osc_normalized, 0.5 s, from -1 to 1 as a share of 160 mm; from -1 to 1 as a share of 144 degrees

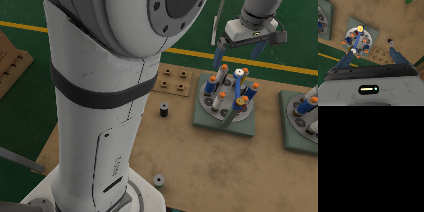R 563 -52 1201, 0 0 -100, -81 59 0, 110. Base. Camera 119 -116 1605, 40 31 -86, 60 -80 -1

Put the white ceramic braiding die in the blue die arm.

done
